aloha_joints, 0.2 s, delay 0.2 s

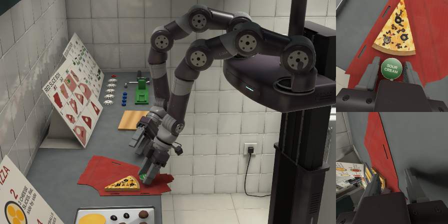R joints 24 78 30 79 -54 -59 83, 482 -206 947, 68 46 -57, -48 -31 -82, 50. L joints -33 75 25 68 52 -21 -20, 504 -21 926, 49 2 -87, 3 -100 -1, 50. Torso joints 975. Base. Camera 918 1355 1824, -31 -86 -41, -94 34 0
[-0.571, 1.304, 0.439, 1.189, 0.915, -0.365, -0.347, 0.53, 0.415, 1.361, 0.531, 1.384, -0.937, -1.038, 1.447, 0.53, 0.975, 0.000, 0.000, 0.000]

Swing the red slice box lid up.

[-0.574, 1.268, 0.461, 1.210, 0.897, -0.370, -0.323, 0.53, 0.415, 1.361, 0.531, 1.384, -0.937, -1.038, 1.447, 0.53, 0.975, 0.000, 0.000, 0.000]
